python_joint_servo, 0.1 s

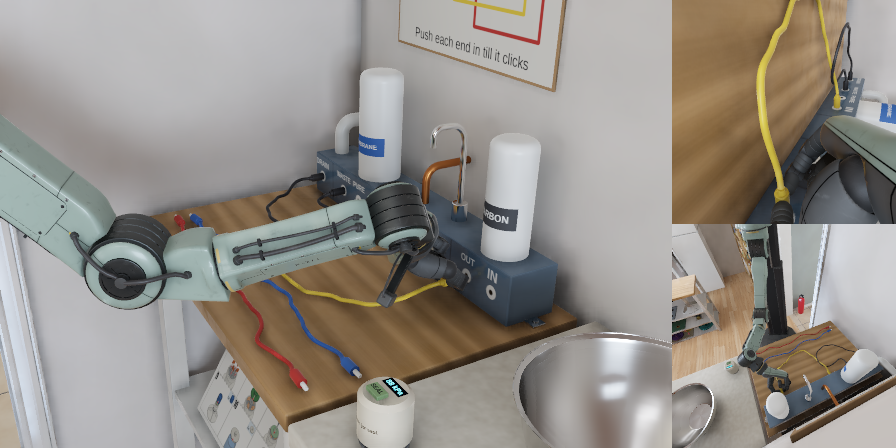R joints 2 39 67 47 -81 -135, 820 133 899, 76 21 -62, -40 90 -17, 2, tips 23 41 129, 25 69 131, 8 54 75, -13 52 67. Torso joints 594. Base. Camera 568 -889 1465, 6 91 -41, 100 -7 0
arm.servo_j([0.032, 0.687, 1.165, 0.825, -1.405, -2.353])
arm.gripper.move(0.002)
arm.move_thumb(0.023, 0.041, 0.129)
arm.move_index(0.025, 0.069, 0.131)
arm.move_middle(0.008, 0.054, 0.075)
arm.move_ring(-0.013, 0.052, 0.067)
torso.move(0.594)
base.move(0.000, 0.000, 0.000)

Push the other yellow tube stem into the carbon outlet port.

arm.servo_j([0.028, 0.698, 1.145, 0.824, -1.397, -2.357])
arm.gripper.move(0.000)
arm.move_thumb(0.024, 0.049, 0.125)
arm.move_index(0.026, 0.060, 0.127)
